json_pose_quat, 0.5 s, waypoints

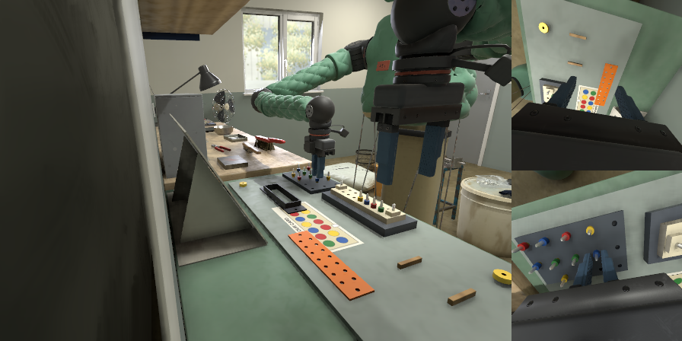R 678 101 913, 0 0 -100, 20 98 0, 18. L 921 514 1071, 0 0 -100, 98 -20 0, 72. Base. Camera 1299 707 1193, -50 -81 -30, -84 54 -3
{"right": {"position": [0.678, 0.101, 0.913], "rotation": [0.001, -0.100, -0.995, 0.000], "gripper": 0.018}, "left": {"position": [0.921, 0.514, 1.071], "rotation": [0.001, 0.775, 0.632, -0.002], "gripper": 0.072}, "base": [0.000, 0.000, 0.000]}

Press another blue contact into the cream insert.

{"right": {"position": [0.677, 0.100, 0.910], "rotation": [0.000, -0.099, -0.995, 0.000], "gripper": 0.000}, "left": {"position": [0.921, 0.513, 1.072]}}
